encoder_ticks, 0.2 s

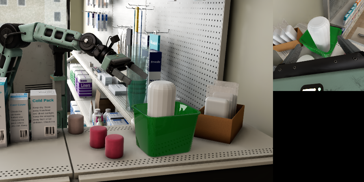R joints -48 15 -8 84 -22 20 27, 745 297 237, 76 46 -45, 51 -86 0, 110. Torso joints 952. Camera 1791 -314 477, -84 49 -23, 50 87 4
1499,2215,1954,3002,1803,2280,2351,110,952

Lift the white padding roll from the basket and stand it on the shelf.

1494,2224,1936,3016,1781,2226,2370,110,952
